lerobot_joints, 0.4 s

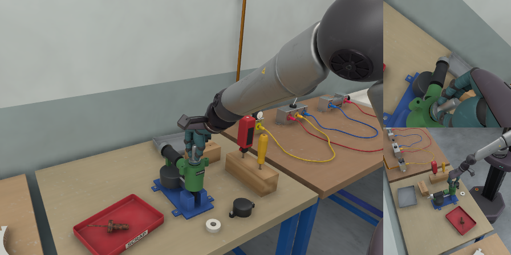R joints -40 43 -60 106 -115 -16 153, 600 -88 1039, 8 -6 -99, 86 -49 10, 7, tips 15 36 124, 24 57 125, 6 59 125, -10 43 56, -22 42 51. Torso joints 749. Camera 234 522 1455, 48 -77 -42, -84 -53 2
{"j1.pos": -39.6, "j2.pos": 43.1, "j3.pos": -59.6, "j4.pos": 105.7, "j5.pos": -115.1, "j6.pos": -16.4, "j7.pos": 152.8, "grip.pos": 8, "thumb_x.pos": 14.9, "thumb_y.pos": 35.5, "thumb_z.pos": 123.8, "index_x.pos": 23.5, "index_y.pos": 57.3, "index_z.pos": 125.2, "middle_x.pos": 6.3, "middle_y.pos": 58.6, "middle_z.pos": 124.5, "ring_x.pos": -10.0, "ring_y.pos": 43.2, "ring_z.pos": 55.8, "little_x.pos": -22.0, "little_y.pos": 41.5, "little_z.pos": 50.6, "t1.pos": 748.5}

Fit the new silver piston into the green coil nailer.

{"j1.pos": -37.8, "j2.pos": 43.1, "j3.pos": -56.8, "j4.pos": 106.1, "j5.pos": -113.1, "j6.pos": -14.2, "j7.pos": 150.6, "grip.pos": 0, "thumb_x.pos": 16.1, "thumb_y.pos": 49.7, "thumb_z.pos": 119.1, "index_x.pos": 21.8, "index_y.pos": 49.2, "index_z.pos": 122.5, "middle_x.pos": 6.0, "middle_y.pos": 53.3, "middle_z.pos": 122.2, "ring_x.pos": -10.3, "ring_y.pos": 42.5, "ring_z.pos": 55.9, "little_x.pos": -21.3, "little_y.pos": 41.1, "little_z.pos": 51.0, "t1.pos": 748.4}
